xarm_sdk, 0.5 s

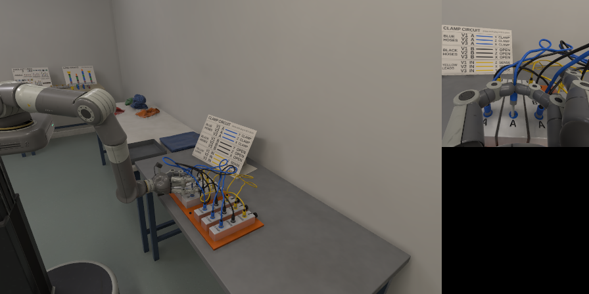R 702 -144 989, 98 17 -4, 17 -99 0, 0, tips 0 -14 158, 30 94 176, 0 8 160, -30 95 176. Base. Camera 405 -1163 1619, 39 83 -41, 91 -41 3
arm.set_servo_cartesian([702.2, -144.0, 988.9, 174.2, -87.6, 15.5])
arm.set_gripper_position(0)
arm.move_thumb(0.0, -13.6, 157.9)
arm.move_index(30.3, 94.4, 175.8)
arm.move_middle(0.0, 8.2, 160.4)
arm.move_ring(-30.3, 94.7, 176.3)
base.move(0.0, 0.0, 0.0)

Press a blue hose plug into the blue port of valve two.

arm.set_servo_cartesian([713.6, -144.2, 986.9, 182.2, -88.1, 7.8])
arm.move_thumb(0.0, 2.4, 147.8)
arm.move_middle(0.0, -16.8, 142.0)
arm.move_ring(-30.3, 95.3, 175.8)
base.move(-0.1, 0.0, 0.0)
